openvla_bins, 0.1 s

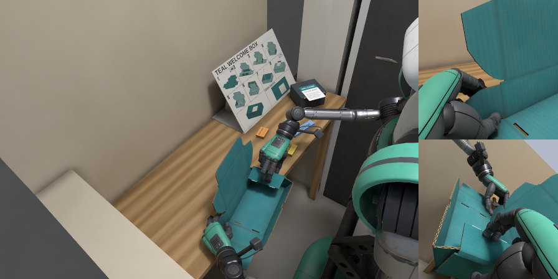R 219 122 1041, -9 86 50, -65 33 -68, 54, tips 15 13 125, 24 80 125, 6 83 125, -10 40 66, -22 39 59. L 48 278 990, 24 -3 97, 72 67 -16, 9, tips 20 -39 121, 24 -64 126, 6 -62 125, -10 -41 64, -22 -40 59. Base. Camera 910, -13 -70 -70

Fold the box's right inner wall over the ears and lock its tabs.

128 128 128 128 128 128 123 128 129 128 128 126 128 128 128 128 128 128 128 128 128 128 128 127 128 128 128 128 43 128 128 128 128 128 128 128 128 128 128 128 128 128 128 128 128 128 128
